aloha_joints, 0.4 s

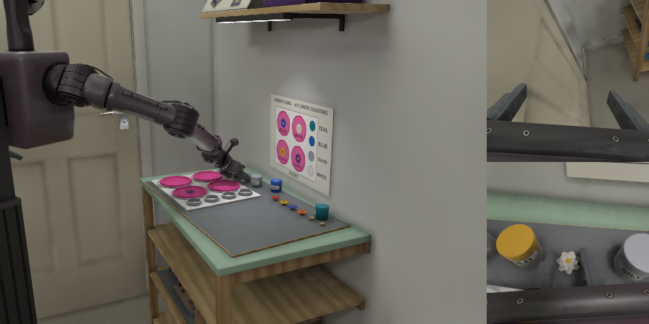R joints 60 45 -88 66 -14 -33 -76, 719 -359 825, 74 -22 -63, -28 -96 0, 31. L joints -15 118 -80 112 62 12 -124, 304 497 918, 78 -23 -58, -53 -73 -42, 110. Torso joints 744. Base. Camera -789 -1325 1389, 81 52 -27, 54 -84 0
[-0.263, 2.062, -1.405, 1.961, 1.076, 0.208, -2.163, 1.00, 1.055, 0.786, -1.535, 1.147, -0.242, -0.575, -1.327, 0.29, 0.744, 0.000, 0.000, 0.000]

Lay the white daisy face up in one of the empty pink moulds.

[-0.263, 2.062, -1.406, 1.961, 1.077, 0.209, -2.163, 1.00, 1.055, 0.888, -1.472, 1.369, -0.343, -0.764, -1.220, 0.28, 0.744, 0.000, 0.000, 0.000]
